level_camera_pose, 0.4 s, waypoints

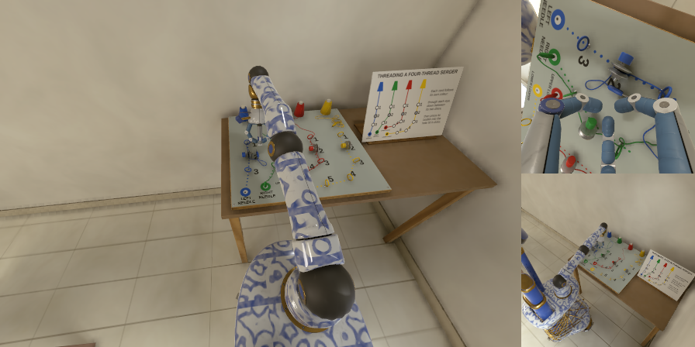R -4 545 598, 2 93 -37, -5 37 93, 20, tips 0 -18 133, 16 9 133, -16 9 132. Base. Head -6 51. Camera 1386, 0 78 62, 100 0 0
R499636399502593463495537593020t500500500i500500500m500500500 B500500500 E500500

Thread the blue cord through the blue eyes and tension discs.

R497650397502593463495537593020 E501500
